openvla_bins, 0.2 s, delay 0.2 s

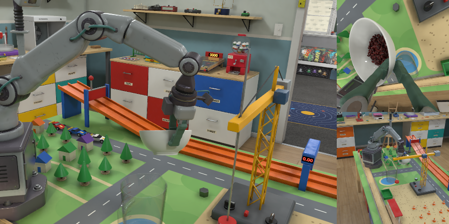R 13 73 853, -18 85 50, 27 53 -80, 4. Camera 578, 5 -95 -31

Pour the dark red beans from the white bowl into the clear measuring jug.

123 133 95 102 119 125 0
